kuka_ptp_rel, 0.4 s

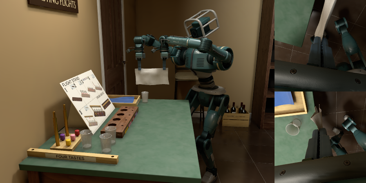R joints 121 25 -116 68 -60 90 -101, 551 -176 230, -1 0 -100, -68 -74 0, 2. L joints 111 6 -89 82 111 -96 35, 419 -46 230, -1 0 -100, -68 -74 1, 2. Torso joints 362. Base. Camera 1654 1143 488, -61 -75 -25, -77 64 -3

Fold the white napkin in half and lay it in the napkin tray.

R: PTP_REL {A1 0.12, A2 0.00, A3 0.02, A4 0.19, A5 0.00, A6 0.00, A7 0.17}
R: GRIP(0.8)
L: PTP_REL {A1 0.05, A2 0.17, A3 0.05, A4 0.28, A5 0.02, A6 0.03, A7 0.13}
L: GRIP(0.5)
SET_base({forward 29.6, left -42.9, turn_left 1.08})
